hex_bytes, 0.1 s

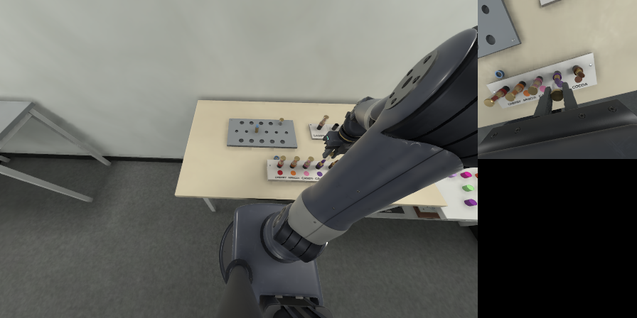R 358 538 329, 0 100 0, 100 0 -4, 22. Base. Camera 664, 0 87 50, 100 0 0

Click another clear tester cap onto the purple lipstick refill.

800800840800800800FFF800800800
